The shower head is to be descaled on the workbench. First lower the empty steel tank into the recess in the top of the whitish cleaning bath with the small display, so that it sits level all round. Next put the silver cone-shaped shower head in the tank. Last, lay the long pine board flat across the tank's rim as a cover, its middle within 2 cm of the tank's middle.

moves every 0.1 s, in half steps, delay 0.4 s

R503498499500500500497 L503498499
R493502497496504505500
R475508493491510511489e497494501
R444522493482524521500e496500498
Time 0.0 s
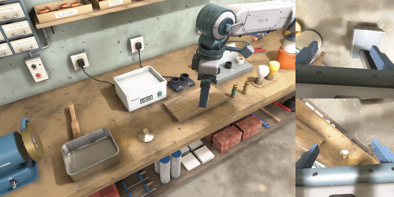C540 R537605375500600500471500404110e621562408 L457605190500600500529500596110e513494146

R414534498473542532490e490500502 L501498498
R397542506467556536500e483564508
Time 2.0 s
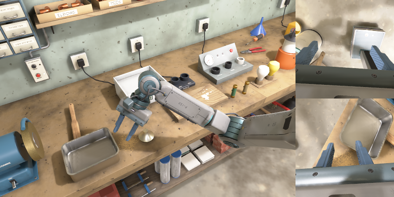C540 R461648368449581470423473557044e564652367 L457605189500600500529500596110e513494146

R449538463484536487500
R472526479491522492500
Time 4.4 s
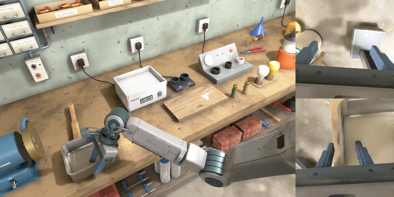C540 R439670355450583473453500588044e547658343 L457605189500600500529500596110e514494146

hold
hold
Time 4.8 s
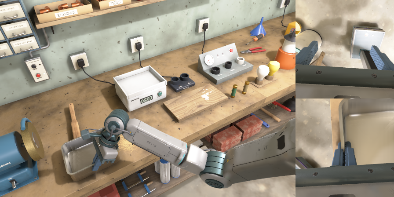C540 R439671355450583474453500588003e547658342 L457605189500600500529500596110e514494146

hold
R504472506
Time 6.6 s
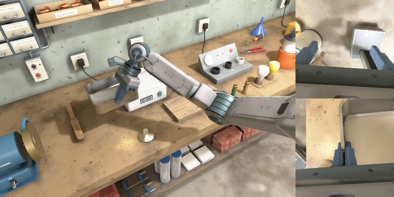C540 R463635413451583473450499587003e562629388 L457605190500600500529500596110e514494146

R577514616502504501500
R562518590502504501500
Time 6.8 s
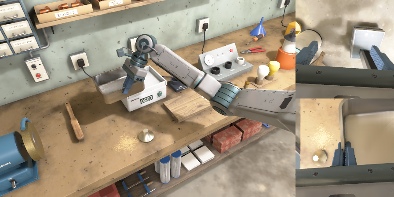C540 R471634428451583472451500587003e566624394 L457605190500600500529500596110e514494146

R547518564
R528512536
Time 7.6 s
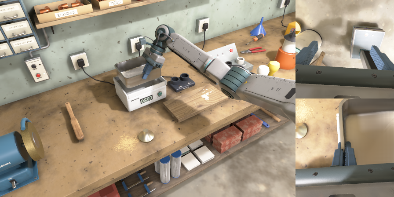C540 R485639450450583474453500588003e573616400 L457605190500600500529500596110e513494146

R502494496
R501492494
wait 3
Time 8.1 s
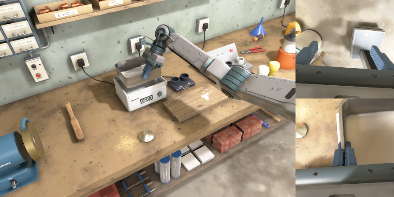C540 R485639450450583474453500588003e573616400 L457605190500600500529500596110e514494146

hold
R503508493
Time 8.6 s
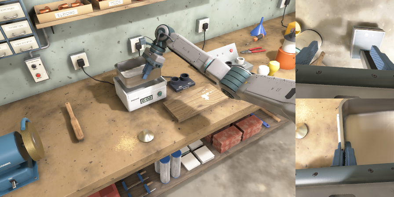C540 R485639450450583474453500588003e573616400 L457605190500600500529500596110e514494146

R502540496
R502536496
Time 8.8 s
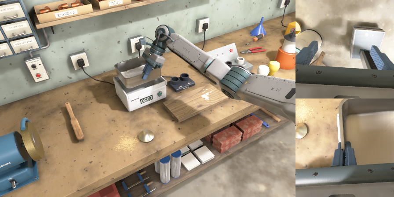C540 R485640449450583474453500588003e574616400 L457605190500600500529500596110e514494146

R503522497
R503510497
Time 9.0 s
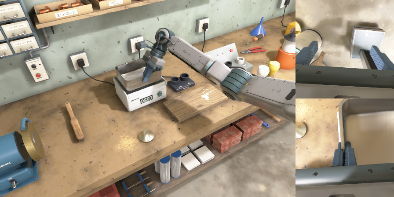C540 R485644449450583473453500588003e574618399 L457605190500600500529500596110e514494146

hold
hold
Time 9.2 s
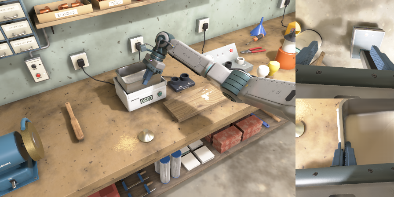C540 R485648449450583473453500588003e574619399 L457605190500600500529500596110e514494146

R503494499502500501500
R501494498
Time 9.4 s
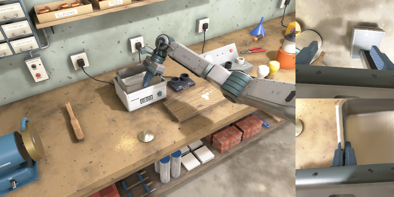C540 R485650449450583473453500588003e575620398 L457605190500600500529500596110e514494146

R501496498500500500525
hold
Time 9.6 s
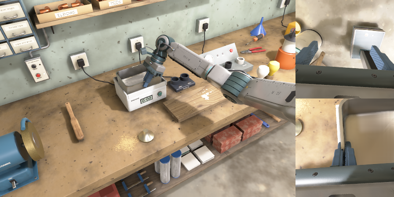C540 R485650449450583474453500588003e575620398 L457605190500600500529500596110e514494146

hold
hold
hold
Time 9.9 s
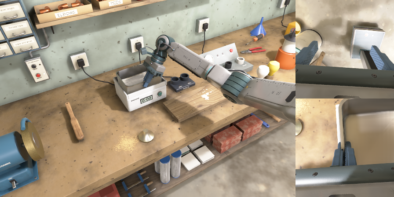C540 R485650449450583474453500588003e575620398 L457605190500600500529500596110e514494146

hold
hold
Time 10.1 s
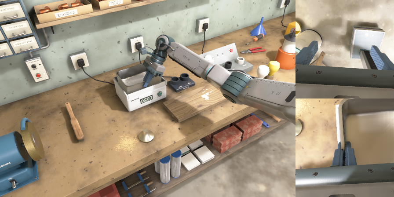C540 R485650449450583474453500588004e574620398 L457605190500600500529500596110e513494146

hold
hold
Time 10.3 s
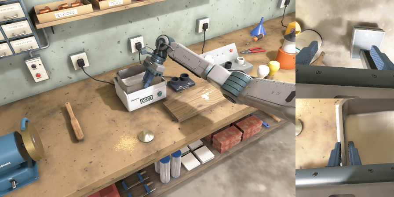C540 R485650449450583474453500588028e574620398 L457605190500600500529500596110e513494146

hold
R502470496
R501446492502500501507
R501424461503502499500
R502424420504502495515
R500454378503504493500
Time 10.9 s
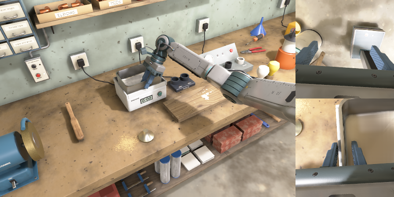C540 R485650449450583474453500588028e574620398 L457605190500600500529500596110e513494146

R499492351503504493507
R500532339501506492500
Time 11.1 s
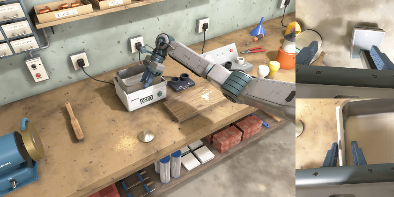C540 R485644448450583474453499588029e575618399 L457605190500600500529500596110e513494146

R499558336501506492500
R501574341501506494500
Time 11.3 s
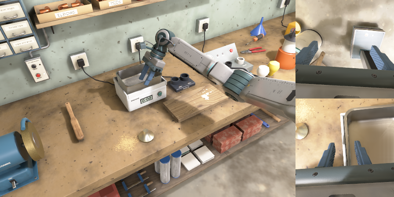C540 R485639442451584475454499589043e580620399 L457605190500600500529500596110e513494146

R504582349501506494500
R507586368500508496500
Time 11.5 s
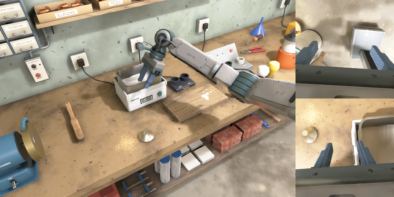C540 R485640427453585478456499590050e586623398 L457605189500600500529500596110e513494146

R509584393
R508576430500506500500
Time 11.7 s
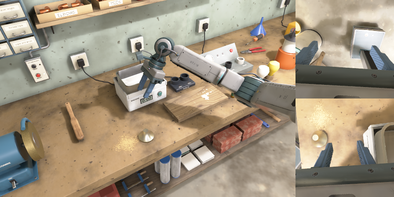C540 R485644418454586479457499590050e589628395 L457605189500600500529500596110e513494146

R507564464500502500500
R504544486
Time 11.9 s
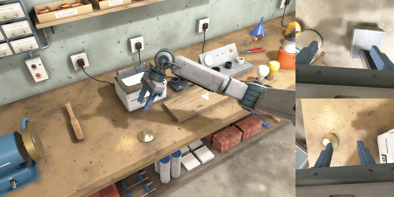C540 R485653403456587481459500591050e592634391 L457605190500600500529500596110e513494146

hold
hold
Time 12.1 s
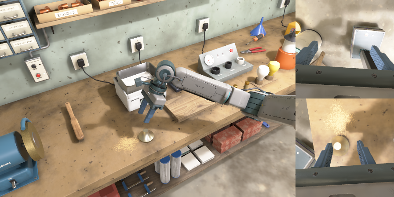C540 R485658397456588481460500592050e594639387 L457605189500600500529500596110e513494146

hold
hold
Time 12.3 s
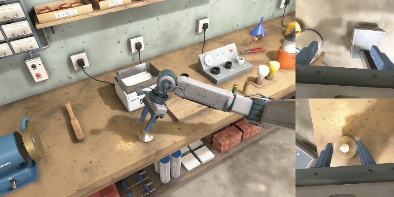C540 R486663395455588482461499592050e595641385 L457605189500600500529500596110e513494146

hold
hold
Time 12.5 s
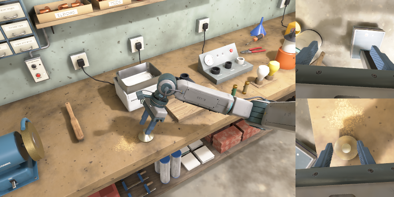C540 R486665395456588481461500592050e595642385 L457605190500600500529500596110e513494146

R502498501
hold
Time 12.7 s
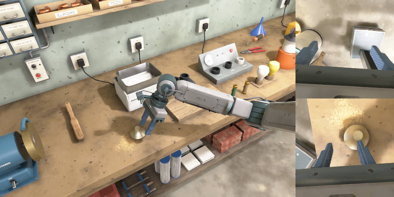C540 R486665395456588481461500592050e595642385 L457605190500600500529500596110e513494146

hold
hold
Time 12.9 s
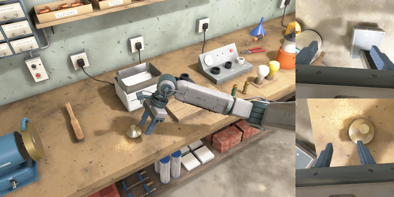C540 R486665395456588481461500592050e595642385 L457605189500600500529500596110e513494146

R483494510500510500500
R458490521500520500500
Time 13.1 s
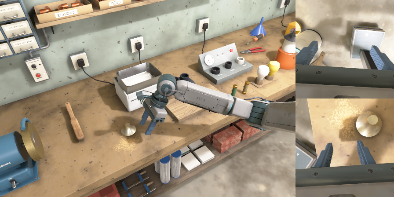C540 R486665395456588481461500592050e595642385 L457605189500600500529500596110e513494146

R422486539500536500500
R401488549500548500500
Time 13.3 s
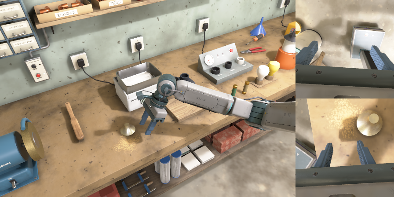C540 R486665395456588481461500592050e595642385 L457605190500600500529500596110e513494146

R401504549500548500500
R420524540503542499500
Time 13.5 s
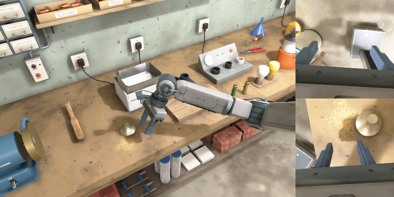C540 R483665396455588483465500594050e592643384 L457605189500600500529500596110e513494146

R450538524503528499500
R477540512502514501460
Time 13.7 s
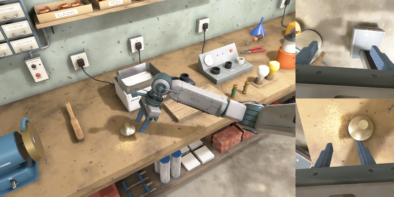C540 R474664401453588490480500598050e584645381 L457605190500600500529500596110e513494146

R496530505502506501460
R502518501500502500460
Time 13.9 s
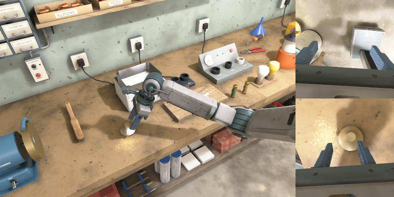C540 R468666404453588494488501599050e575647378 L457605190500600500529500596110e513494146

hold
R501502498500500500460
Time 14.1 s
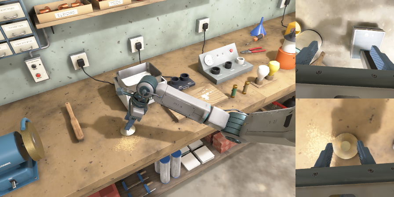C540 R465669405453588497494500600050e572648375 L457605189500600500529500596110e513494146

R503500499500500500473
R503500499
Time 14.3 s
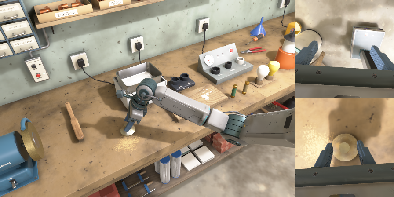C540 R465671405452588498495500600033e572649374 L457605189500600500529500596110e514494146

hold
hold
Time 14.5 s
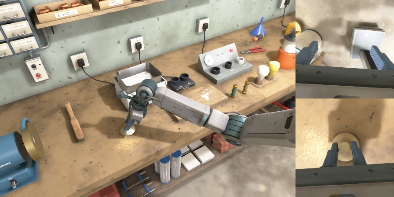C540 R465671405452588498495500600026e572649374 L457605189500600500529500596110e514494146

hold
hold
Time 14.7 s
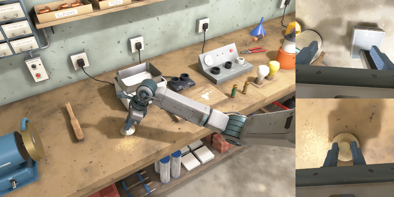C540 R465671405452588498495500600026e572649374 L457605189500600500529500596110e513494146

R502478501
R504452506500502500500
R511412520500506500500
R521382537500510500500
R529362554500512500500
R537358566500514500500
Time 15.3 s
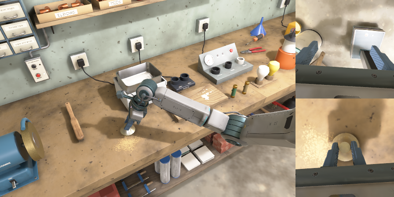C540 R465670405453588498495500600026e572648375 L457605189500600500529500596110e513494146

R539360578500516500500
R537368590500518500500
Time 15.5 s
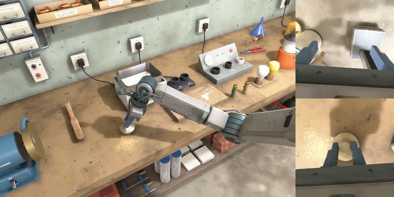C540 R466664407453588499497500600026e572645379 L457605190500600500529500596110e513494146

R534388608500520500500
R530410628502520501500
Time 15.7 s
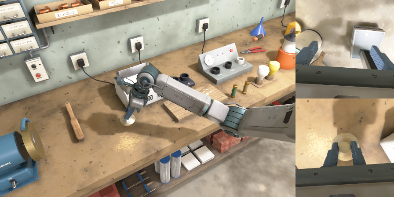C540 R469650413453588501501500600026e572639384 L457605189500600500529500596110e514494146

R525440644502522501500
R522466655502522501500
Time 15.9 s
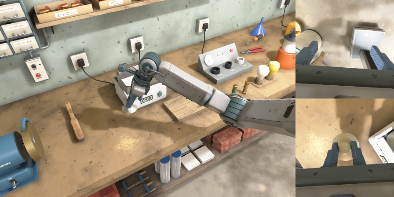C540 R471642418453588502505500600026e573633390 L457605189500600500529500596110e514494146

R521490659502522501500
R518512656502522501500
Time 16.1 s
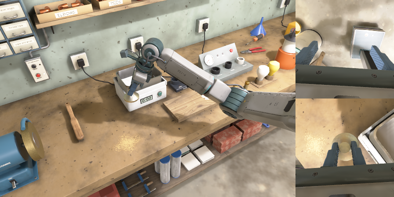C540 R474633427453588505510500599026e573627394 L457605190500600500529500596110e513494146

R514544626502518501500
R510574589502514501500
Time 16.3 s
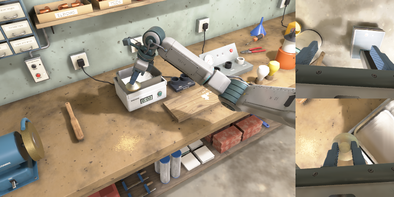C540 R475628439453588508516500599026e571621397 L457605189500600500529500596110e513494146

R505590548
R504590521
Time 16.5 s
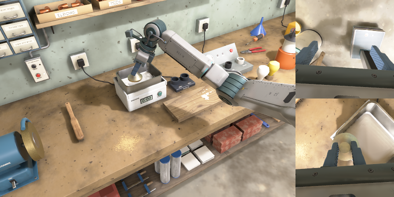C540 R477628452454588510522500598026e568617398 L457605190500600500529500596110e513494146

R503576503503502499500
R503558497503502499518
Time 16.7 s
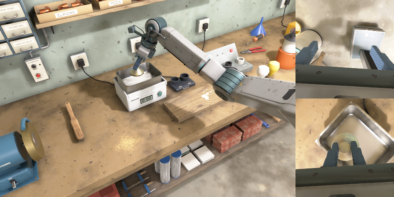C540 R478631462454588512527500596026e566615398 L457605190500600500529500596110e514494146

R503536497
R502518496500500500500
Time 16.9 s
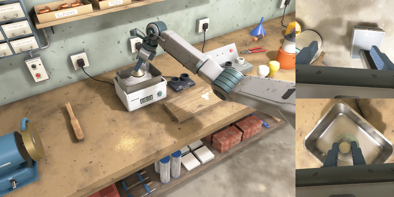C540 R478639467454588514529500596026e566617397 L457605190500600500529500596110e514494146

hold
hold
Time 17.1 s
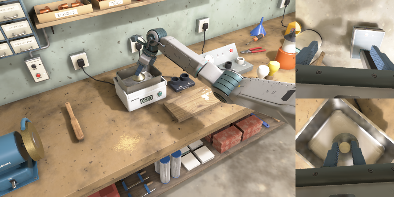C540 R478645467454588514529500596026e566619397 L457605190500600500529500596110e514494146

hold
hold
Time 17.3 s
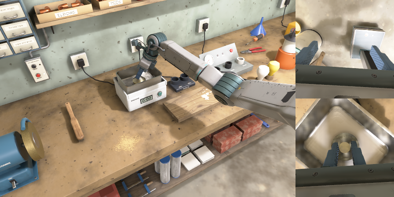C540 R478648467455588515530499595026e566620396 L457605190500600500529500596110e514494146

hold
hold
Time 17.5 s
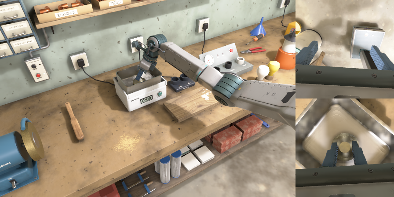C540 R478649467455588515530499596044e566620396 L457605190500600500529500596110e514494146

R503476499
R506452496501500498503
R518422488504500495500
R537410475509498489506
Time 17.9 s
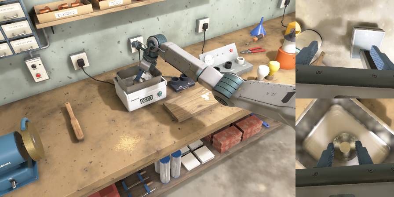C540 R478649467455588514530500596044e566620396 L457605190500600500529500596110e514494146

R569424451517494477500
R598454429521492466503
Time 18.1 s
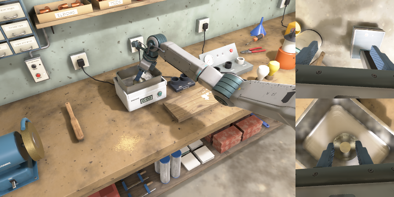C540 R478647467455588514530499596044e566619396 L457605190500600500529500596110e514494146

R621488415524492458500
R629516412525492456500
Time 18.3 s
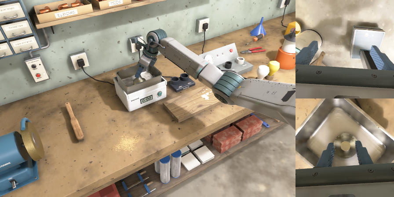C540 R480640466457589516529497596050e568618398 L457605190500600500529500596110e514494146

R630544421525490456500
R622568433525490456500
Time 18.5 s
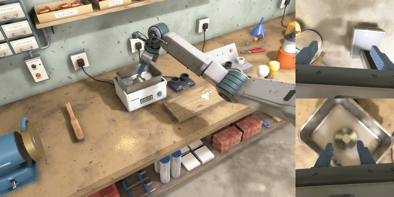C540 R489635459466591522526487596053e574619399 L457605190500600500529500596110e514494146

R610594456524490458500
R594610479523490462503
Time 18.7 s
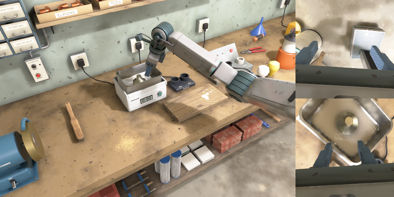C540 R500636452476593528522477595053e585620400 L457605190500600500529500596110e514494146

R573612503518492469500
R552602516515492476500
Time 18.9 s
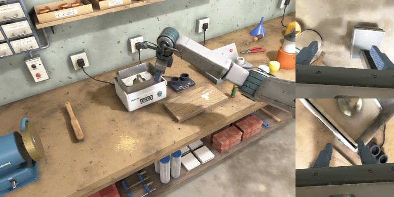C540 R507640448484593533518470594053e596619400 L457605189500600500529500596110e513494146

R530582515
R517562507506496492500
